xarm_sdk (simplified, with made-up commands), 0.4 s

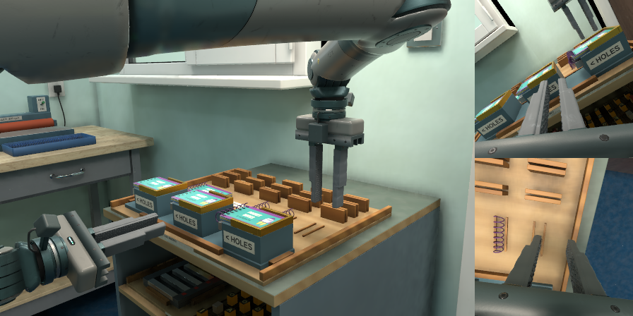R 725 -88 82, 0 0 -100, 0 -100 0, 40. L 412 63 76, 100 -1 0, -1 -91 -42, 15. Base. Camera 43 -557 360, 66 71 -23, 73 -69 -3
right.set_servo_cartesian([725.1, -88.1, 81.9, -179.8, -0.1, 0.1])
right.set_gripper_position(266)
left.set_servo_cartesian([411.9, 63.2, 76.1, -90.6, -65.0, -89.8])
left.set_gripper_position(101)
base.move(0.0, 0.0, 0.0)

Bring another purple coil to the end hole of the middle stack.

right.set_servo_cartesian([725.6, -84.3, 81.9, -180.1, -0.1, 0.1])
left.set_servo_cartesian([412.5, 67.0, 75.4, -90.8, -65.2, -89.8])
base.move(1.4, 85.6, -0.2)
